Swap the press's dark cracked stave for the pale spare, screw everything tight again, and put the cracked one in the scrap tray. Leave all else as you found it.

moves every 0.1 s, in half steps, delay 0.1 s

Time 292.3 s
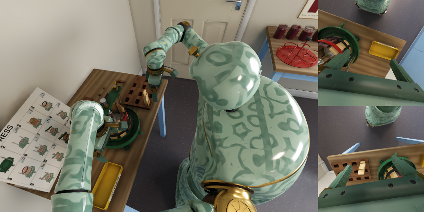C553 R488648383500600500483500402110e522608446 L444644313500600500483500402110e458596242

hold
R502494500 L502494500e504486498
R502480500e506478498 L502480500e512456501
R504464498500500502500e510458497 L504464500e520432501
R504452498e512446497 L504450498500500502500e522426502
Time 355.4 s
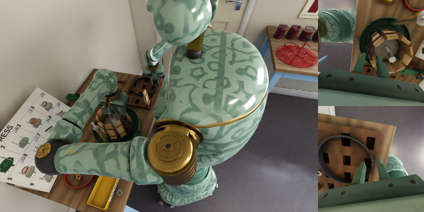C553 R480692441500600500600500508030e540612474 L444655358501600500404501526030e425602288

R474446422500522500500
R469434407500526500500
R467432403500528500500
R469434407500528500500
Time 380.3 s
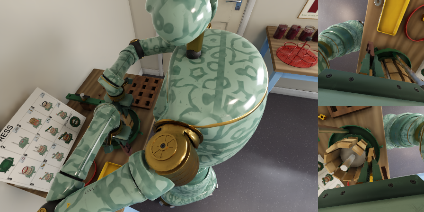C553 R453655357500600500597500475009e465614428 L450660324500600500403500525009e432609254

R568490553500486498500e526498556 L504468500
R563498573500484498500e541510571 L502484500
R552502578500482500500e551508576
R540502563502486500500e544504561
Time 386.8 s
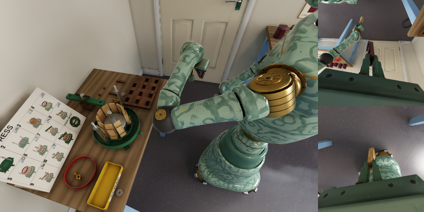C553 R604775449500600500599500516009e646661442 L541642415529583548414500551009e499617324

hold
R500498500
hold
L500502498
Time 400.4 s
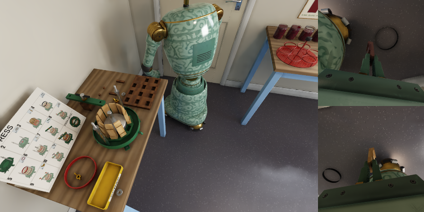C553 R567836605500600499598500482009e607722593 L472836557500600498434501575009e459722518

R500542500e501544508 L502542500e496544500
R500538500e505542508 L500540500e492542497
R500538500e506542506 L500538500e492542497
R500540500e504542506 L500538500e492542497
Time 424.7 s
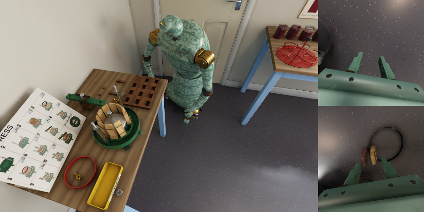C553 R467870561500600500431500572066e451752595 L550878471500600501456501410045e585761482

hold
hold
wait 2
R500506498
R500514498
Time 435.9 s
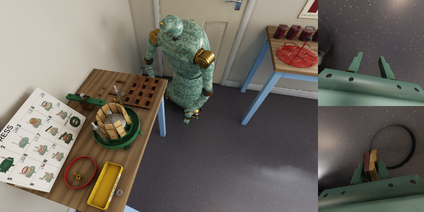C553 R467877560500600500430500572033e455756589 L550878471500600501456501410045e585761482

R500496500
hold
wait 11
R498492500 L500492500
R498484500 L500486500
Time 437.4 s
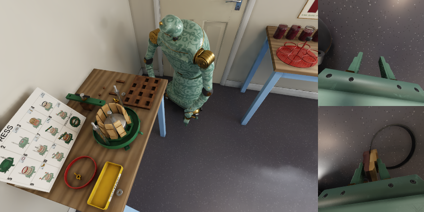C553 R467877560500600500431500572033e455756589 L550878471500600501456501410045e585760482

R500474500 L500476500
R500468500 L502468500
R500462500 L500464500
R502460502 L500462500
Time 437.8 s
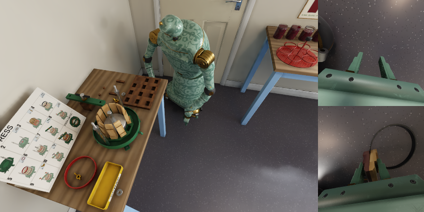C553 R467871560500600500431499572033e451753595 L550872471500600501456501410045e592759483

R502462502 L502462500
R500466500 L500466500
R498472500 L500474500
R500482500 L500484500
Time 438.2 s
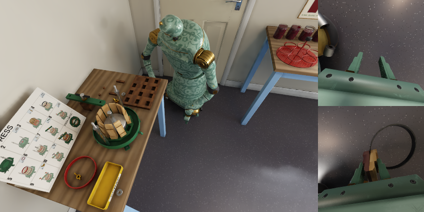C553 R467863560500600500431500572033e448749599 L550865471500600501456501410045e598757484

R500490500 L500492500
hold
hold
hold
hold
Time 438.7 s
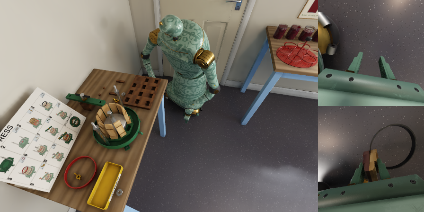C553 R467862560500600500431500572033e447749600 L550863471500600501456501410045e599756484

hold
R500496500 L500496498
R500492500e502492502 L500492498e500494500
R498484500e504486502 L498486498e500486500
R498476498e504478500 L498478500e500480500
R500470498e504472500 L500472500e502474502
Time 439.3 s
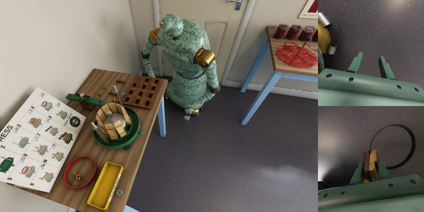C553 R466860560500600500431500572033e448746600 L550861470500600501456500410045e599754484

R500464500500500502500e504464500 L500464500e502468504
R500458500e504458502 L498458500498500502500e504462504
R498452500e504454506 L498452500e506460502
R500446500500500500500e501452510 L500448500500500500500e508458503
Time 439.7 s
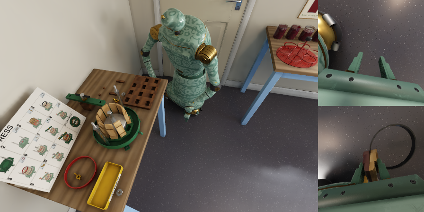C553 R466851560499600500431500572033e449737601 L549852470499600500456499410045e600746485

R500448500e501454508 L500450500e506460504
R500456500e504458502 L500458500e502462504
R500460500e506460500 L500462500e498464504
R498460500e508460501 L500460500e500462504
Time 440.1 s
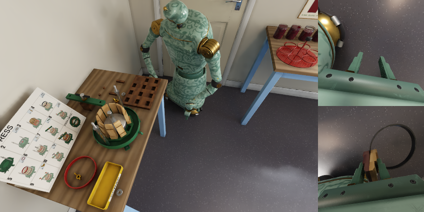C553 R466841560499600499431500572033e449728602 L549842470499600500456500410045e601737486

R500458502e508458503 L500458500e500460504
R502456500e506456502 L500458500e500460504
R500454500e506456502 L500458500e502460504
R500456500e506458500 L500458500e500460504
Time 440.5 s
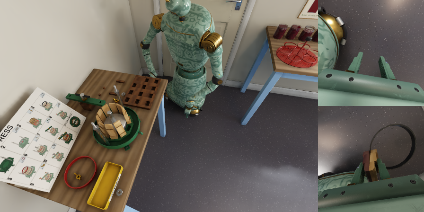C553 R466832559499600499431500572033e451718602 L549833470499600500456500410045e601729487

R500458502e506458500 L500458500e502460504
R500458500e506458500 L502458500e500460504
R500458502e508458501 L502460500e500460504
R500458500e508458501 L500460500e498460504
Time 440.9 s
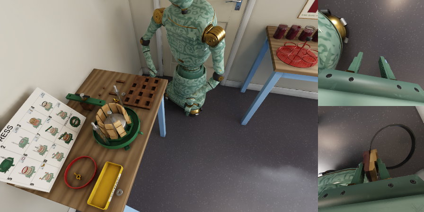C553 R466823559499600499431500572033e452709602 L549824470499600500456500410045e601720488

R500456500e506458502 L500458500e500460504
R500456500e506458502 L500458502e502460504
R500458502e506458500 L500460502e500460504
R502460500e508460501 L500460500e498460504
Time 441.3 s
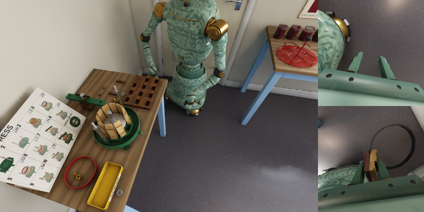C553 R466814560499600499431500572033e454700603 L549815470499600500456500410045e601711488

R500458500e508460499 L500460500e498460504
R500460500e508458499 L502462502e498460504
R500460500e508460499 L502462502e498460504
R500456502e506458500 L500458500e500460504
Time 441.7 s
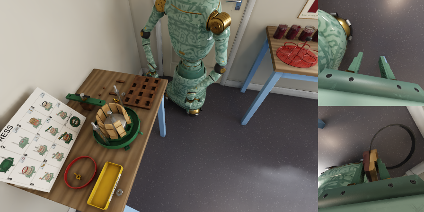C553 R466806560500600499431500572033e455691603 L549807470499600500456500410045e601702489

R500458502e506458500 L500458500e498460504
R500458500e506458500 L502458500e498460504
R502458500e508460499 L502460500e496460504
R500458502e508458501 L500460500e496458504
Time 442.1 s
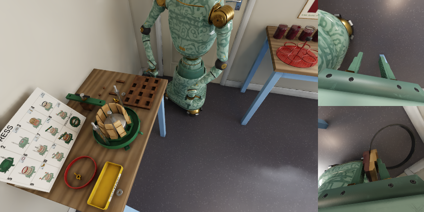C553 R466797560499600499431500572033e457682603 L549798470499600500456500410045e600693490

R500458502e508458501 L500460500e496458504
R500456500e506456500 L500456500e498458504
R500458500e506458498 L502458502e498458504
R500458502e506458498 L502460502e496458504
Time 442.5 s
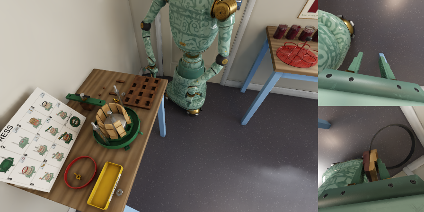C553 R466788560499600499431500572033e458673603 L549789470499600500456500410045e600684491

R502456502e506458500 L500458502e496458504
R502456500e508458501 L500458502e496458504
R502456500e508458501 L502458500e496458504
R502456502502500500500e508458499 L502458500e496456504
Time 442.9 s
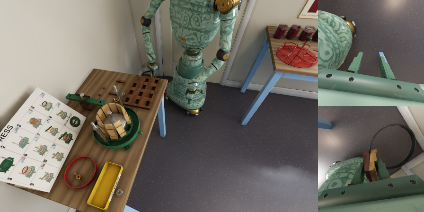C553 R466778560499600499431500572033e460663603 L550780471499600500456500410045e599675492

R502462502e510460497 L502462500500500498500e492456503
R500468502e513464493 L502468500e486458503
R500472502e510468495 L500474500e488464503
R500478500e506478498 L500482502e494476504
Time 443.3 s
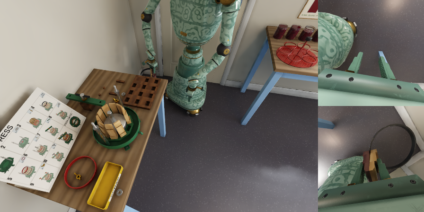C553 R467771560500600500431500572033e463655602 L550772471500600500456500410045e597666493

R500486500e502488500 L502488502e500488502
hold
R500496500
hold
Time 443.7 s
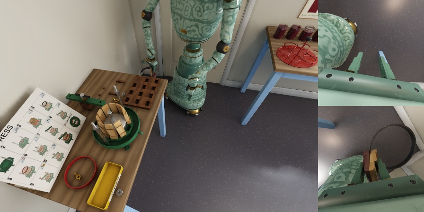C553 R467769560500600500431500572033e463654601 L550770471500600500456500410045e596664493

hold
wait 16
B501501501
B503502502
L500500500502500500500 B504503504
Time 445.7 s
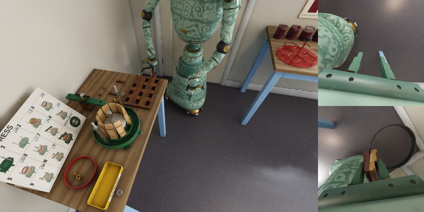C553 R467769560500600500430500572033e463654601 L550770471500600500457500410045e597664492

B505504505
B505505505
B506506505
B507506506
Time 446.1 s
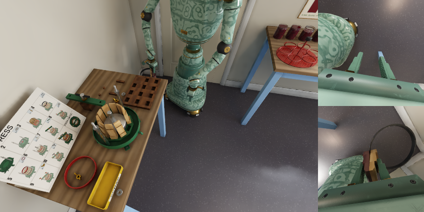C553 R467769556500600500429500571033e462654596 L551770468500600501458501409045e598664490

B508506507
B508507507
B507507507
R500498500 B507507507
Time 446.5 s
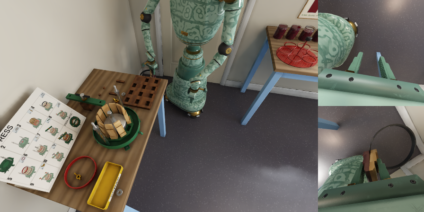C553 R467769549500600500428500569033e461654590 L553770463500600501460501408045e599664486

B507506507
B507505506
B506505505
B505505504
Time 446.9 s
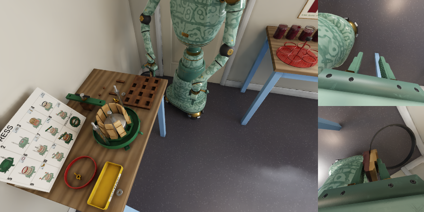C553 R467769544500600500427500568033e461654584 L555770459500600501462501408045e600664483

B504503504
B503502503
hold
B502502501
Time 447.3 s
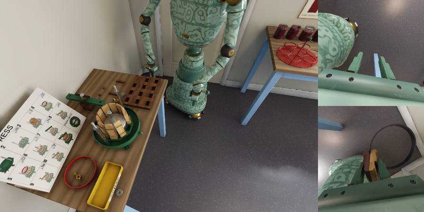C553 R467769540500600500426500567033e460654581 L556770457500600501463501407045e601664482

B507506506
B514513514
B520519519
R500498496502500500500 B523521521
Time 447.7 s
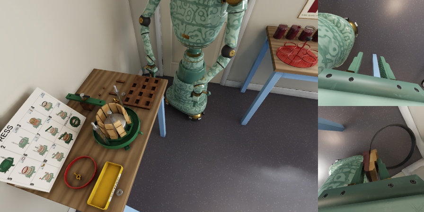C553 R468769533500600500424500565033e460654570 L559770451500600501465501406045e604664476

R500498500 B523520521
B518516517
B511509510
hold
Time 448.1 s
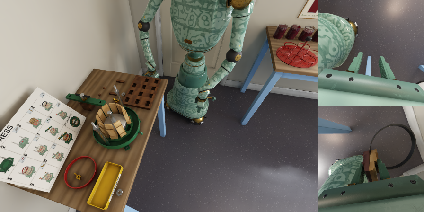C553 R469769515500600500421500561033e459654555 L565770439500600501470501404045e608664468

hold
hold
hold
hold
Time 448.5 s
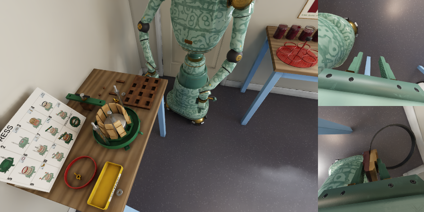C553 R469769515500600500421500561033e459654555 L565770439500600501471501404045e608664468

R500500500500500500500
hold
hold
hold
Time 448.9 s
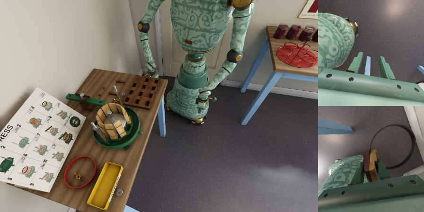C553 R469769515500600500421500561033e459654555 L565770439500600501471501404045e608664468

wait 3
R500496500 L500498500
R500484500 L500488500
R498470500 L500474500
R496452502 L498452500500498500500
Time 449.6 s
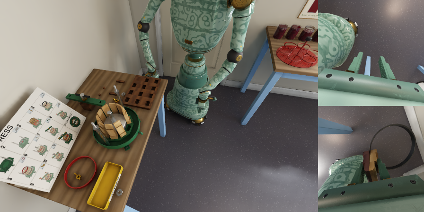C553 R469767515500600500421500561033e457652557 L565768439500600501471501404045e610664468

R498434500 L496434500
R496416500 L496418500500498500500
R496404500 L496408500500496500500
R496398500 L496402498500496500500
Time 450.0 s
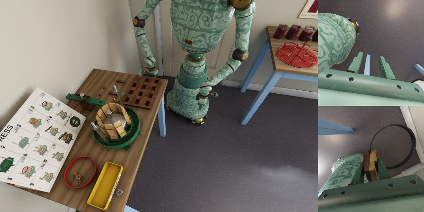C553 R468752515500600500421500561033e448644564 L564753439500600501472500404045e621663470

R496398500 L494400498
R494400498 L494400498502496500500
R496400498 L496402498
R496400500 L494402500500496498500
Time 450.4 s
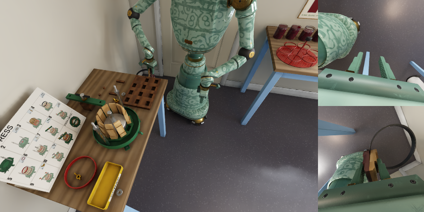C553 R467729515500600500421500561033e439633570 L563731438499600501475501403045e627661470

R496400500 L494400498
R496400498 L494402500500498500500
R496398498 L492400499502496500500
R494400496 L490400499e481500481
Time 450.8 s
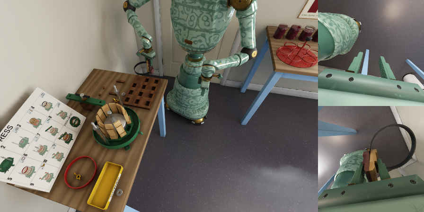C553 R466707514500600500421500561033e434622574 L562710438499600500477500403045e628660467

R492404493 L488402501500498498500e488486451
R491404489 L484402503500496500500e503456400
R489408483 L484402505e508426364
R488418475500504500500 L485404507502498498500e498406361
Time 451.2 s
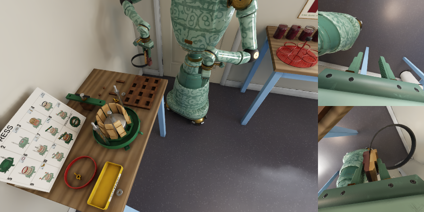C553 R464686513500600500421500561033e431613575 L558688439499600499479499402045e627651448

R486428467500510500500 L487404507502496498500e485402381
R485444453500516500500 L487402507e475410404
R484460441500522500500 L485400507504496498500e468416421
R483476425500528500500 L484402505e463408429
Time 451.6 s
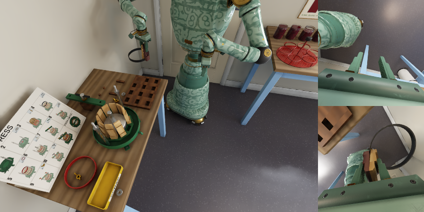C553 R461672504500600500427500568033e428610568 L555667440499600499481499402045e622632427

R484490415500532502500 L484402505502496498500e465398435
R484496411500534502500 L486402505
R482498410498538502500 L484402505502496500500e467398457
R484498411498542502500 L486410505
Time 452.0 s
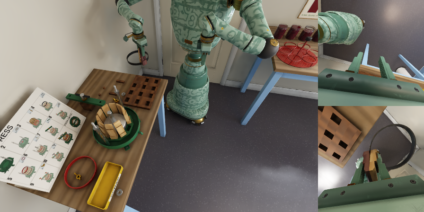C553 R457670486500600501446500584033e429612551 L552646441500600500484500401045e615610415

R484498411498542502500 L488426505500498500500
R482498410500544502500 L492446505500498500500e485436489
R482498410500544500500 L494464504e492454493
R485498409498542502500 L498482500
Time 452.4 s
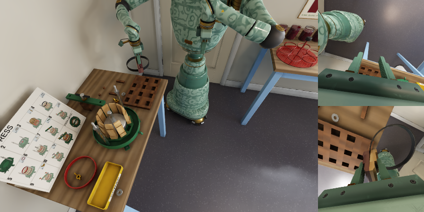C553 R454670466500600501476499597033e433612533 L549631442500600499486499401045e611596412

R485498409498540502500 L500494500
R482498410500538502500
R482498410500536500500
R484500415498532502500
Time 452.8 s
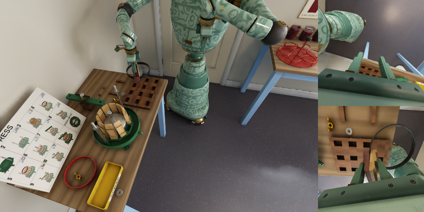C553 R450670446500600501506499600033e441611516 L549630442500600500486500401045e611595412

R487504425498526502500
R490512445500520502500
R493518461500514502500
R493522479500508502500
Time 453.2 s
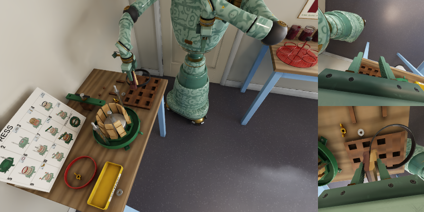C553 R448672432500600500524500597033e452610503 L549630442500600500486500401045e611596412

R497522492
R498518500
R500512502
hold
